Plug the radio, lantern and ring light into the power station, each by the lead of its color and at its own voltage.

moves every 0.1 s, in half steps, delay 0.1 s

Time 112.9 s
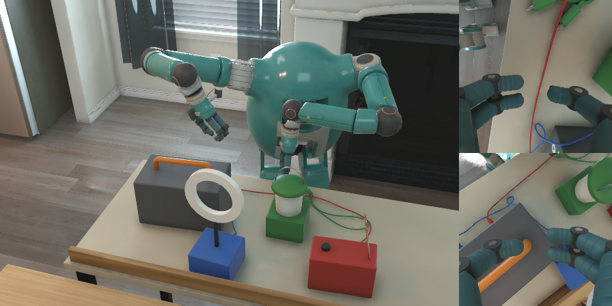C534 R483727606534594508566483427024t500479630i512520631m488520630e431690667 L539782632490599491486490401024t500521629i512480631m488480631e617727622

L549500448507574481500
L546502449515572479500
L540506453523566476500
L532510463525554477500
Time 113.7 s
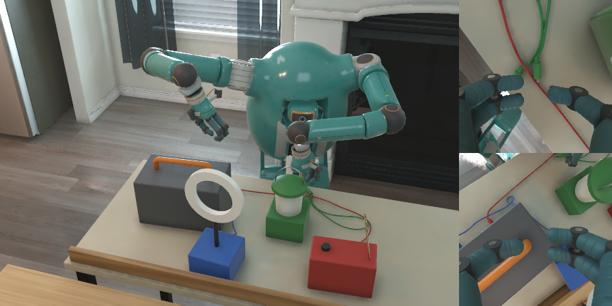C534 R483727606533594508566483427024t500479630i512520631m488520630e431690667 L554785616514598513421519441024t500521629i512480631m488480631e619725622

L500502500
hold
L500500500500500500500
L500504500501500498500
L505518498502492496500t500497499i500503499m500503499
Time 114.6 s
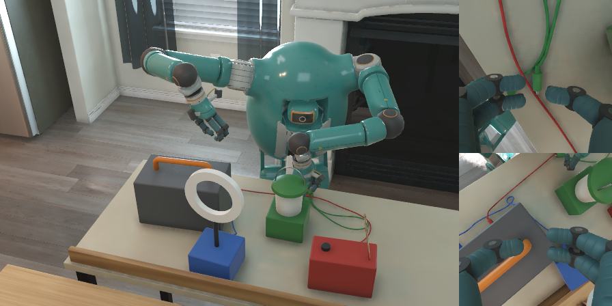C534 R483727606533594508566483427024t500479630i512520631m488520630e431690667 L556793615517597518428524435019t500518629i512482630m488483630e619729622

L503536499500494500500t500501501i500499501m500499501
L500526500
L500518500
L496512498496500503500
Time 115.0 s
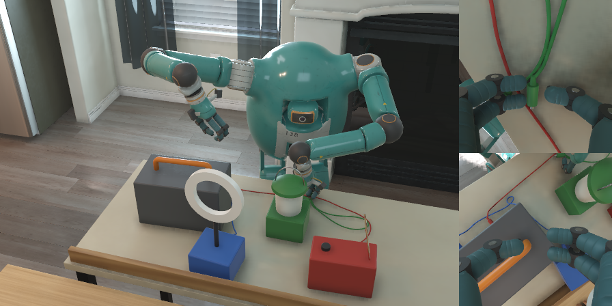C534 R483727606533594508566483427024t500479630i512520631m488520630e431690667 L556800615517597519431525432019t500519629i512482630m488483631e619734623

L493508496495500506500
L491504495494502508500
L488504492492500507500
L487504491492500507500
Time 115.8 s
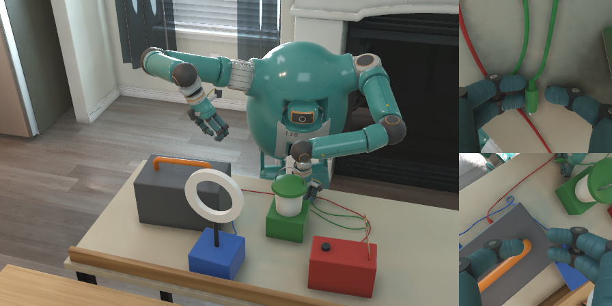C534 R483727606534594508566483427024t500479630i512520631m488520630e431690667 L552802613505600507429509430019t500518629i512482630m488482631e622735623

L500506500495500506500
Lt500502502
hold
L500506500500500500500
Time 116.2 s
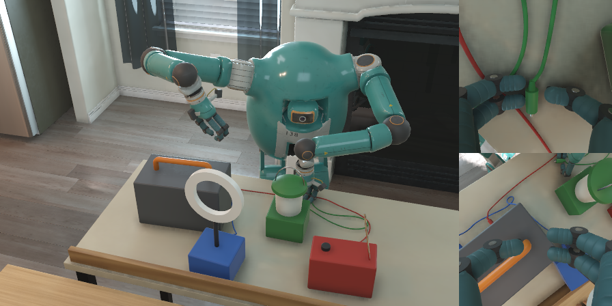C534 R483727607534594508566483427024t500479630i512520631m488520630e431690667 L552803613501600503429503430019t500518628i512482630m488482631e625736623

hold
Lt500503502
Lt500498502i500504500m500504500
Lt500496501i500505500m500505500
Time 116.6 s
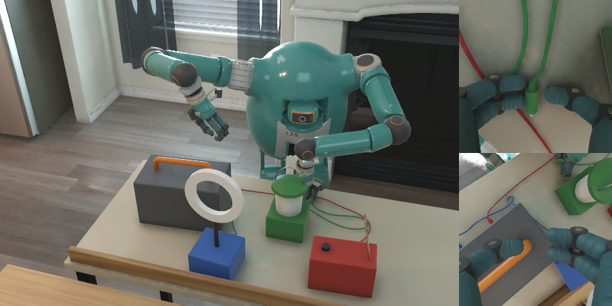C534 R483727607533594508566483427024t500479630i512520631m488520630e431690667 L552803613501600503429503430019t500518629i512482630m488482631e625736623

hold
Li500505500m500505500
L502506501t500498501i500505500m500505500
Lt500502501i500505500m500501500
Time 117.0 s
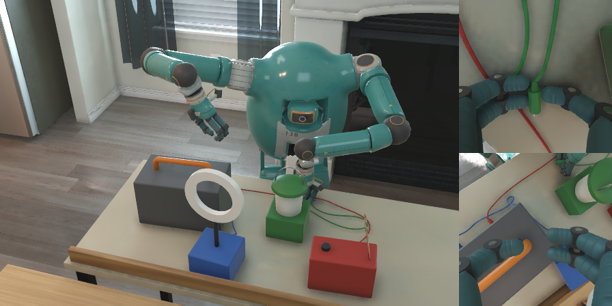C534 R483727607533594508566483427024t500479630i512520631m488520630e431690667 L552803613500600503429502430011t500515629i512486631m488486631e625736623

Li500505500m500499500
Li500505500
Li500505500
Li500502500
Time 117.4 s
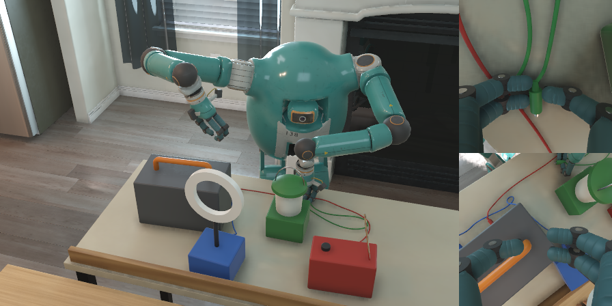C534 R483727607533594508566483427024t500479630i512520631m488520630e431690667 L552803613501600503429503430010t500515629i512489631m488486631e625736623

Lt500493497i500505497m500506497
Lt500486492i500511493m500512494
L500504500t500481488i500515490m500516491
L500494500i500515491e499488497
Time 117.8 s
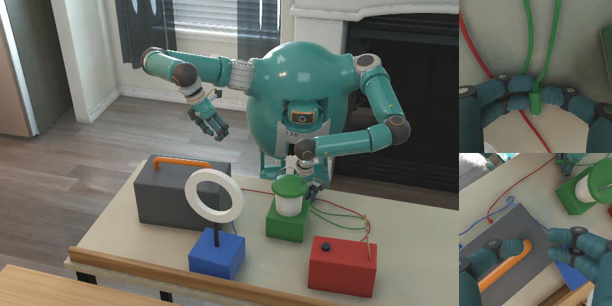C534 R483727607533594508566483427024t500479630i512520631m488520630e431690667 L552803613501600503429503430006t500513628i512490630m488488630e625736623

L500482500
L500466500m500516491
L500456500i500515491
L501460498t500484489
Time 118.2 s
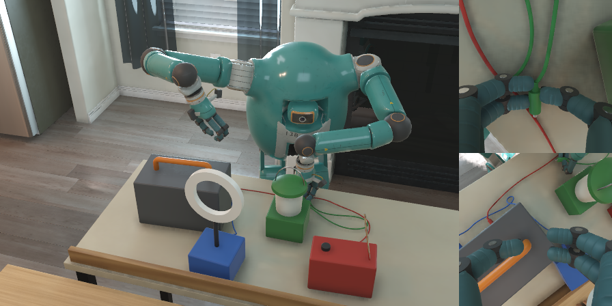C534 R483726606533594508566483427024t500479630i512520631m488520630e431690667 L552798613501600503429503430005t500512628i512491630m488488630e626733623

L500470500
L500484500
hold
hold
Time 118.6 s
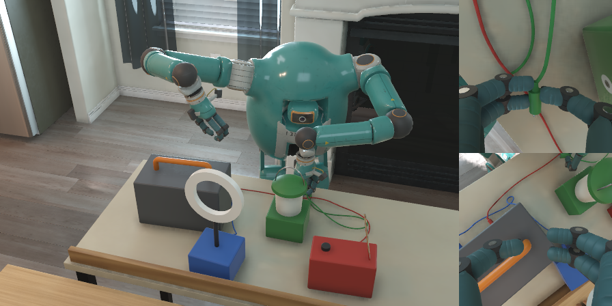C534 R483726607534594508566483427024t500479630i512520631m488520630e431690667 L552792613501600503429503430005t500512628i512491630m488488630e626729622

hold
R523504476500496500500 L496490500498478499500
R546508449500494500500 L492482503498456499500
R565512430499492502500 L490478502498440499500
R574512421499490502500 L490480502498430499500
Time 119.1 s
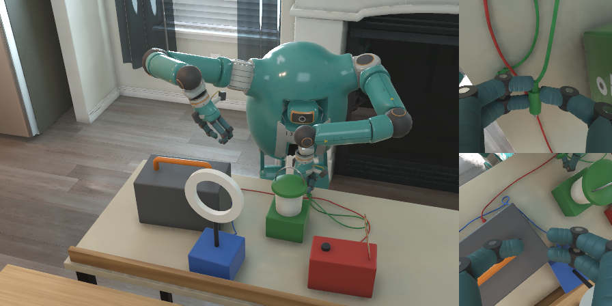C534 R488727602533594509567483428024t500479630i512520631m488520630e434689661 L551790613501600503441503420005t500512628i512491630m488488630e625729622

R581514420500488500500e574490412 L490484502496424498500
R586516423498488499500e580492417 L490490502496422498500
R594518429497490501500e586496423 L489496504498420499500
R599520438497490501500 L489500504497420501500
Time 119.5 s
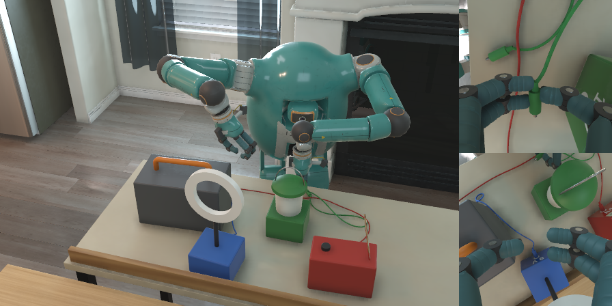C534 R505730585532594512573483434024t500479630i512520631m488520630e449687642 L549787613501600502491502400005t500512628i512491630m488488630e623728622

R605524452500488500500 L492504503497422501500e494500499
R607526465498488499500 L493504501498422499500
R602530475498490499500 L493506501498420499500
R589532484498492499500e568512467 L493510501497422501500
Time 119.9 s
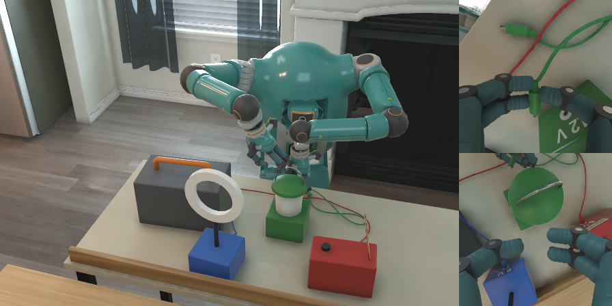C534 R527735574531594515579483441024t500479630i512520631m488520630e469689628 L547787614500600501548501412005t500512628i512491630m488488630e622728622

R565532490500494500500 L495514502497428501500
R546528494498496499500 L496516500497434501500
R521524497 L495520497498450499500
R507516499 L496522496500466500500
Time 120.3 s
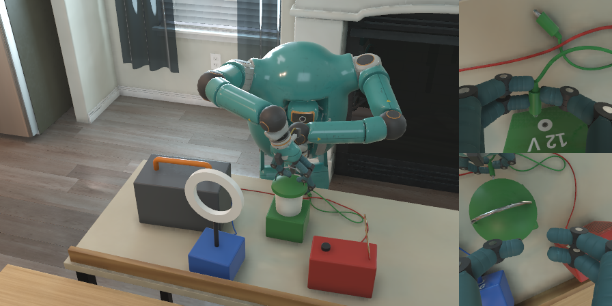C534 R542742571530594516582483445024t500479630i512520631m488520630e480692623 L546790614500600500586500450005t500512628i512491630m488488630e621731622

R500508500500500500500 L497520496500482500500
L499516497
hold
L498504499
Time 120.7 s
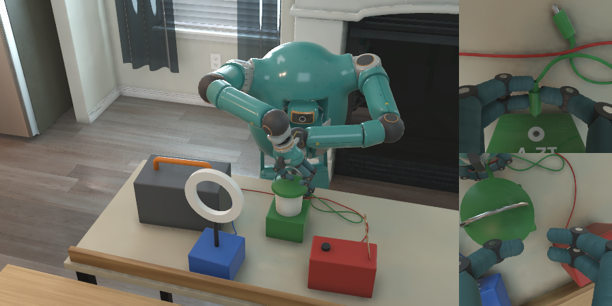C534 R543744571531594516582483445024t500479630i512520631m488520630e481693622 L545794613500600500593500464005t500512628i512491630m488488630e620734623

hold
L500500500
hold
hold
hold
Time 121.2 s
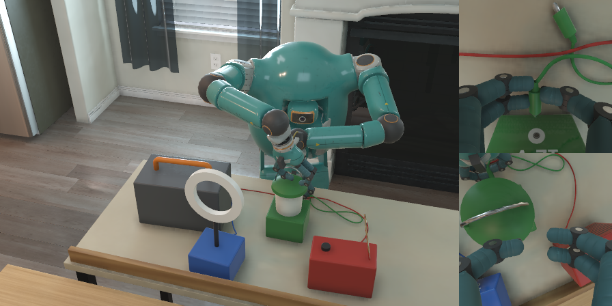C534 R543744571531594516582483445024t500479630i512520631m488520630e480693622 L545794613500600500593500464005t500512628i512491630m488488630e620734623

L500498500
hold
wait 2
R512508508 L497500487500498500500
R521518515 L495500475
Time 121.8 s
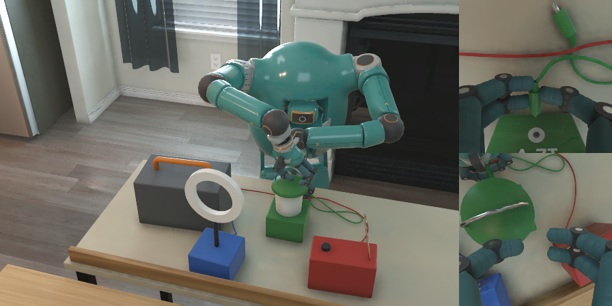C534 R543744571531594516582483445024t500479630i512520631m488520630e480693622 L545794613500600500593500464005t500512628i512491630m488488630e620734623

R516522513 L491500473500498500500
R505520503 L492500476
R500520500 L495500479498498499500
R500518500 L495500484
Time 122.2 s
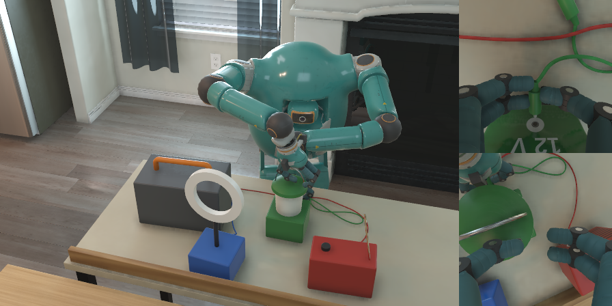C534 R546748573530594516582483445024t500479630i512520631m488520630e480695622 L544794608500600500594500465005t500512628i512491630m488488630e617733622

R500516500 L496500487
R500514500 L496500487
R500514500 L496498487
R500514500 L496498485499500502500
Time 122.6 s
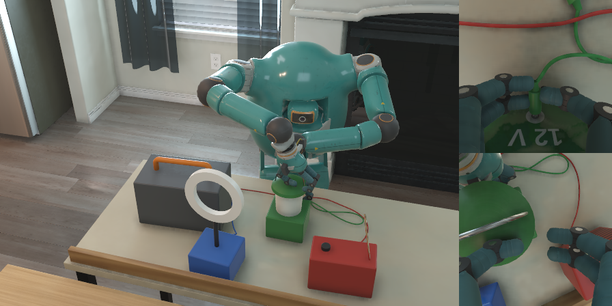C534 R546752574531594516582483445024t500479629i512520631m488520630e480696621 L543794605501600500594499466005t500512628i512491630m488488630e615733622

R500516500e503496499 L496498482
Re500498500 L495498479
L495498479
Rt500498502 L494498477
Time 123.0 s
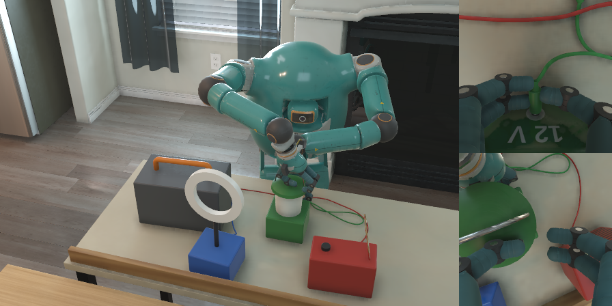C534 R546752574530594516582483445022t500480628i512520631m488520630e480696622 L542794604500600500594500466005t500512628i512491630m488488630e614733623

Rt500497502
hold
Rt500496503
hold
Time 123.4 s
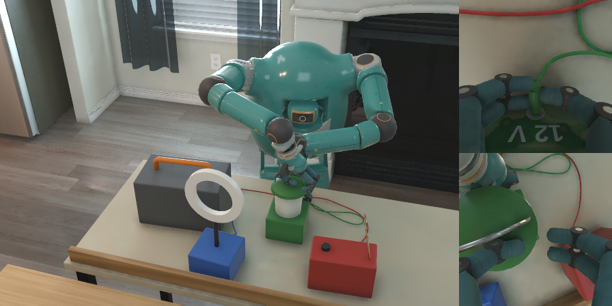C534 R546752574530594516582483445022t500480628i512520631m488520630e480696621 L542794602500600500594500466005t500512628i512491630m488488630e614733623

Rt500496503
hold
Rt500495503
Rt500495503
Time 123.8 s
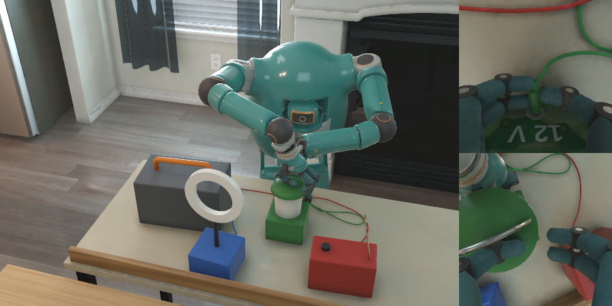C534 R546752573530594516582483445023t500480629i512520631m488520630e480696621 L541794602500600500594500466005t500512628i512491630m488488630e614733623

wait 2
Rt500495503
L500498496
L502500501
Rt500495504 L504500506
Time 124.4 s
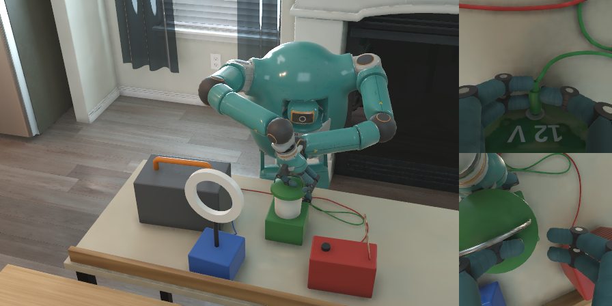C534 R546752573530594516582483445023t500479629i512520631m488520630e480696621 L541794601500600500594500466005t500512628i512491630m488488630e613733623

L504500506
Rt500495504
hold
R500514500
R500516500 L500500500
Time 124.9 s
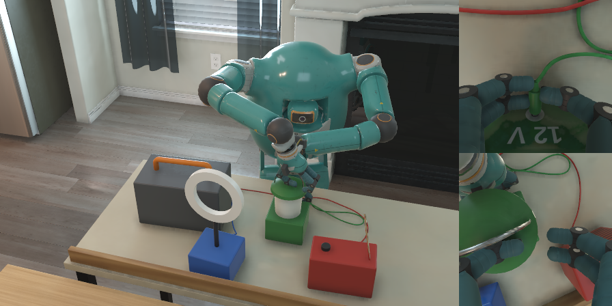C534 R546752573530594516582483445024t500479629i512520631m488520630e480696621 L542794602500600500594500466005t500512628i512491630m488488630e614733623

R500522500 L498500495
R498528499 L497500492
R498534499 L496500487
R500538500 L496500482
R500538500 L496498478
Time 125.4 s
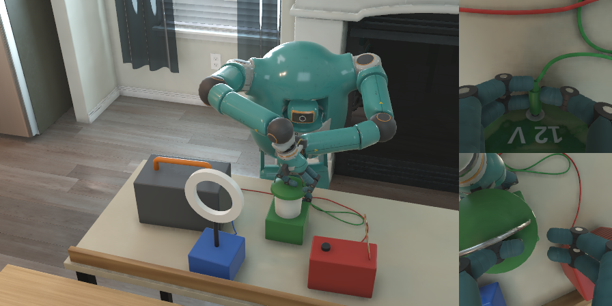C534 R546752573530594516582484445023t500479629i512520631m488520630e481696621 L541794602500600500594500466005t500512628i512491630m488488630e613733623

Rt500494504 L495498475
L493498474
Rt500493505 L495498475
L497498476
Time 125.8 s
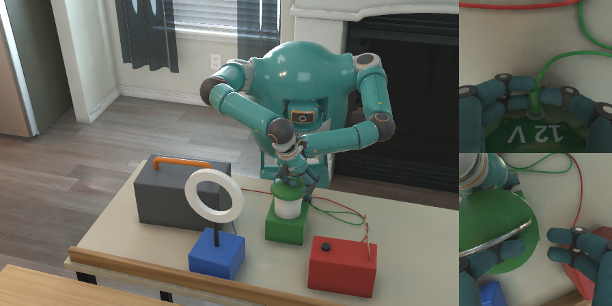C534 R546752573528595516582485445023t500480628i512520631m488520630e481696621 L541795601500600500594500465005t500512628i512491630m488489630e612733623

Rt500492506
hold
L498498486
Rt500491506 L499498488
